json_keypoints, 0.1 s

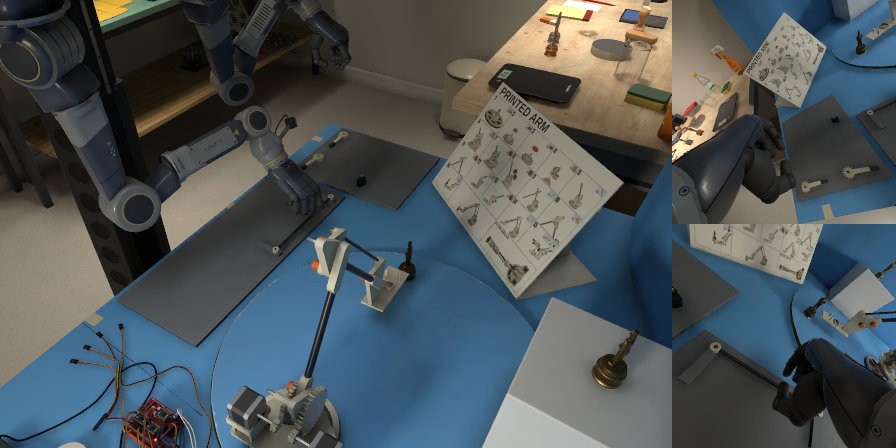R 390 65 47, -1 0 -100, 99 -16 -1, 2, tips 18 34 104, 19 58 105, 6 43 73, -10 40 65, -21 39 59. L 322 389 251, 1 0 -100, -100 1 -1, 7, tips 17 -31 106, 18 -63 108, 7 -44 74, -10 -41 66, -22 -39 60. Base. Camera 831 -776 816, -30 70 -65, 92 39 -1
{"right": {"points": [390.5, 64.9, 167.0, 379.1, 66.9, 47.1, 400.7, 63.4, 47.0], "thumb": [17.5, 34.0, 104.4], "index": [18.6, 58.4, 105.3], "middle": [6.2, 43.4, 73.2], "ring": [-9.9, 40.4, 65.2], "little": [-21.4, 38.9, 58.6]}, "left": {"points": [321.7, 388.5, 371.5, 308.9, 388.7, 251.4, 335.8, 388.5, 251.5], "thumb": [17.3, -31.5, 106.4], "index": [18.3, -62.9, 108.0], "middle": [6.6, -43.6, 74.1], "ring": [-10.1, -40.7, 66.1], "little": [-21.6, -39.3, 59.6]}, "base": [0.0, 0.0, 0.000]}

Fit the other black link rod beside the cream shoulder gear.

{"right": {"points": [390.1, 64.7, 166.9, 376.1, 67.2, 47.0, 402.8, 62.9, 46.9], "thumb": [17.1, 31.0, 106.0], "index": [17.4, 62.5, 108.2], "middle": [6.2, 43.6, 74.8], "ring": [-9.8, 40.4, 65.7], "little": [-21.0, 39.2, 59.3]}, "left": {"points": [321.9, 388.5, 371.4, 309.0, 388.8, 251.3, 336.0, 388.6, 251.4], "index": [18.3, -63.6, 108.0], "middle": [6.6, -43.7, 74.2], "ring": [-10.2, -40.9, 65.7], "little": [-21.7, -39.5, 59.1]}, "base": [0.0, 0.1, 0.000]}
